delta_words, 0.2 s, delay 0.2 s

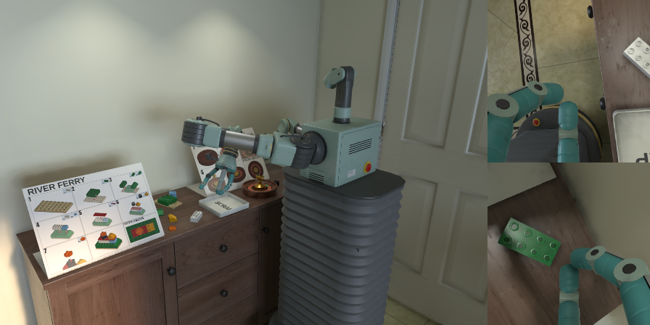R 127 657 2073, -51 85 12, 24 0 97, 54, tips 0 -84 146, 9 5 146, -9 5 146. L -100 579 1378, -29 84 -46, -86 -1 52, 56, tips 0 84 146, 12 -7 147, -9 -5 147. Base. Camera 728, 0 32 95, 100 -1 0

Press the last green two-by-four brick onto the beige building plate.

R left 1 down 3 away 1 tipaway 0 close 1t500501500i500500500m500500500 L right 4 down 1 near 2 tipaway 0 open 1t500500500i500501500m500500500 B500500500
